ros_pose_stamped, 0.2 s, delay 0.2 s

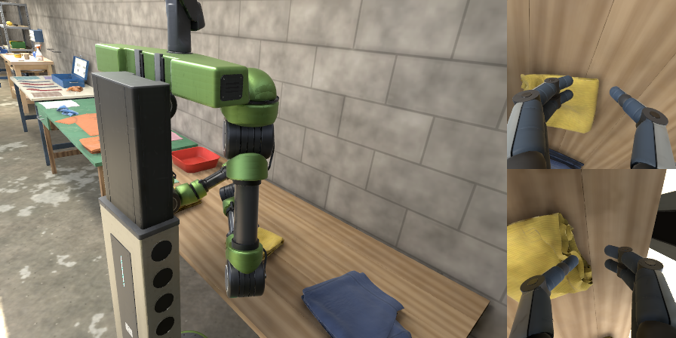R 265 -42 83, -10 -1 -99, -99 7 10, 38, tips 0 -28 145, 12 27 147, -12 27 147. L 449 115 102, -13 -6 -99, 97 18 -14, 53, tips 0 36 146, 12 -35 147, -12 -35 147. Base. Camera -486 -775 850, 68 62 -39, 70 -71 7
right_pose: {position: {x: 0.2647, y: -0.0418, z: 0.0829}, orientation: {x: 0.681, y: -0.730, z: -0.031, w: 0.041}}
right_gripper: {position: 0.0380}
right_thumb: {thumb_x: 0.0000, thumb_y: -0.0282, thumb_z: 0.1455}
right_index: {index_x: 0.0115, index_y: 0.0269, index_z: 0.1467}
right_middle: {middle_x: -0.0115, middle_y: 0.0269, middle_z: 0.1469}
left_pose: {position: {x: 0.4495, y: 0.1153, z: 0.1020}, orientation: {x: -0.637, y: -0.767, z: 0.065, w: 0.030}}
left_gripper: {position: 0.0535}
left_thumb: {thumb_x: 0.0000, thumb_y: 0.0358, thumb_z: 0.1456}
left_index: {index_x: 0.0115, index_y: -0.0347, index_z: 0.1467}
left_middle: {middle_x: -0.0115, middle_y: -0.0347, middle_z: 0.1467}
base: {forward: 0.0000, left: 0.0000, turn_left: 0.000}

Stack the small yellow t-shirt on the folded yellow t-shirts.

right_pose: {position: {x: 0.3018, y: -0.0506, z: 0.0899}, orientation: {x: 0.694, y: -0.718, z: -0.040, w: 0.034}}
right_gripper: {position: 0.0412}
right_thumb: {thumb_x: 0.0000, thumb_y: -0.0301, thumb_z: 0.1455}
right_index: {index_x: 0.0115, index_y: 0.0284, index_z: 0.1467}
right_middle: {middle_x: -0.0115, middle_y: 0.0287, middle_z: 0.1469}
left_pose: {position: {x: 0.4516, y: 0.1034, z: 0.0978}, orientation: {x: -0.638, y: -0.767, z: 0.071, w: 0.020}}
left_gripper: {position: 0.0466}
left_thumb: {thumb_x: 0.0000, thumb_y: 0.0324, thumb_z: 0.1458}
left_index: {index_x: 0.0115, index_y: -0.0331, index_z: 0.1462}
left_middle: {middle_x: -0.0115, middle_y: -0.0331, middle_z: 0.1462}
base: {forward: 0.0000, left: 0.0001, turn_left: 0.000}
